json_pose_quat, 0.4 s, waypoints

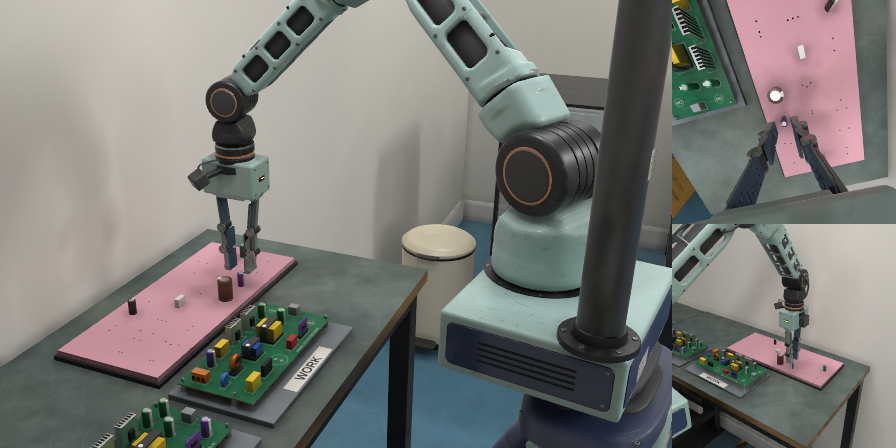R 552 -12 53, 1 0 -100, 99 15 1, 26. Base. Camera -236 931 630, 49 -78 -39, -85 -53 0
{"arm": {"position": [0.552, -0.012, 0.053], "rotation": [0.004, 0.652, 0.758, 0.002], "gripper": 0.026}, "base": [0.000, 0.000, 0.000]}

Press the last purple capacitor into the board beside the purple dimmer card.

{"arm": {"position": [0.552, -0.012, 0.040], "rotation": [0.004, 0.653, 0.757, 0.002]}}
